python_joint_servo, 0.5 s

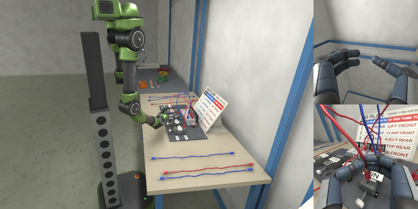R joints -29 -11 67 135 -40 -53, 471 14 124, 96 27 -6, 27 -96 3, 1, tips 0 -10 129, 12 7 130, -12 10 130. L joints 74 13 115 63 -100 -57, 428 582 542, 96 -17 21, 22 3 -97, 24, tips 0 21 129, 12 -20 130, -12 -20 130. Torso joints 840. Base. Camera -149 -1193 804, 33 85 -40, 93 -36 0
right.servo_j([-0.499, -0.200, 1.163, 2.358, -0.696, -0.933])
right.gripper.move(0.001)
right.move_thumb(0.000, -0.010, 0.129)
right.move_index(0.012, 0.007, 0.130)
right.move_middle(-0.012, 0.010, 0.130)
left.servo_j([1.284, 0.220, 2.008, 1.095, -1.742, -0.988])
left.gripper.move(0.024)
left.move_thumb(0.000, 0.021, 0.129)
left.move_index(0.012, -0.020, 0.130)
left.move_middle(-0.012, -0.020, 0.130)
torso.move(0.840)
base.move(0.000, 0.000, 0.000)

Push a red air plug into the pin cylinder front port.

right.servo_j([-0.501, -0.140, 1.005, 2.476, -0.803, -1.071])
right.gripper.move(0.000)
right.move_thumb(0.000, -0.003, 0.125)
right.move_index(0.012, 0.002, 0.127)
right.move_middle(-0.012, 0.006, 0.128)
